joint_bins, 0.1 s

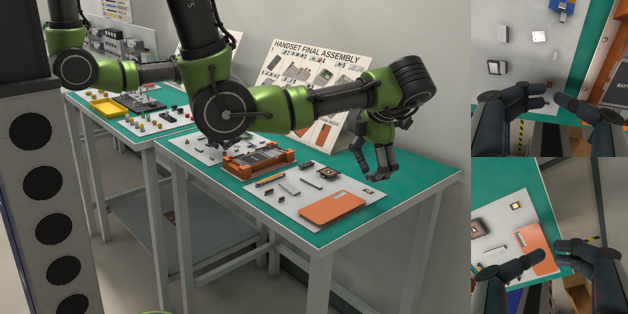R joints 26 7 92 40 -103 87, 483 -337 93, 0 0 -100, -26 -97 0, 10, tips 0 -14 129, 12 13 131, -12 13 131. L joints -8 -9 97 40 -80 99, 405 105 25, 0 -1 -100, 10 -100 1, 10, tips 0 14 129, 12 -13 130, -12 -13 131. Torso joints 735. Base. Camera -229 -817 527, 54 73 -43, 80 -60 -2

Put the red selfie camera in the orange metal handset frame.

128 128 128 128 128 128 21 128 128 128 128 128 128 128 128 128 128 128 128 128 128 128 21 128 128 128 128 128 128 128 128 128 128 128 128 128
